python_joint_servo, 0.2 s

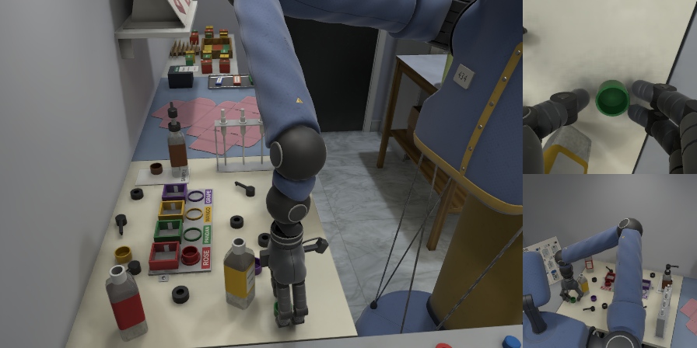R joints 104 0 -118 100 -60 9 100, 659 176 30, 0 1 -100, 3 100 1, 45, tips 0 -34 177, 15 33 178, -15 33 178. Torso joints 689. Base. Camera 848 684 710, -22 -80 -55, -96 26 0
arm.servo_j([1.812, 0.008, -2.060, 1.737, -1.041, 0.151, 1.747])
arm.gripper.move(0.045)
arm.move_thumb(0.000, -0.034, 0.177)
arm.move_index(0.015, 0.033, 0.178)
arm.move_middle(-0.015, 0.033, 0.178)
torso.move(0.689)
base.move(0.000, 0.000, 0.000)

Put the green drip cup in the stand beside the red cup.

arm.gripper.move(0.033)
arm.move_thumb(0.000, -0.026, 0.177)
arm.move_index(0.015, 0.025, 0.178)
arm.move_middle(-0.015, 0.025, 0.178)
